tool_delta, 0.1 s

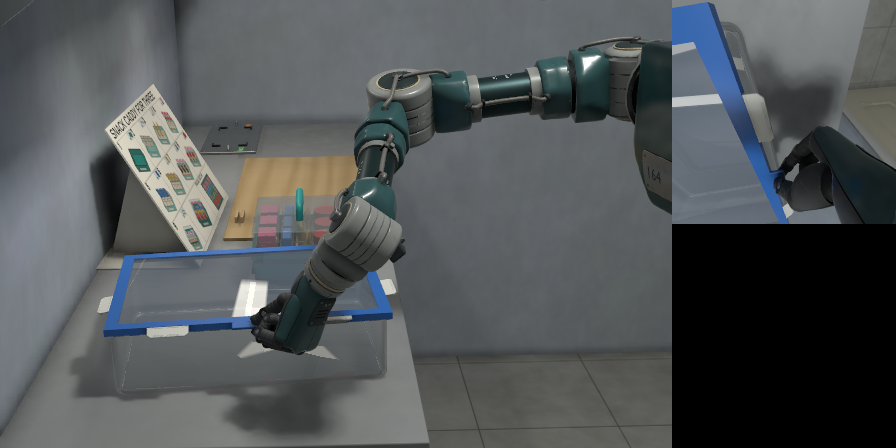R -111 537 1134, -78 27 56, 5 92 -38, 0, tips 15 43 123, 16 57 125, 6 45 63, -10 43 56, -22 42 51. Base. Camera 644, -1 33 94, 100 2 0

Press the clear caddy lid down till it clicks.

R494498516501504501501t503515494i503482492m500500500r500499500l501500499 B500500500
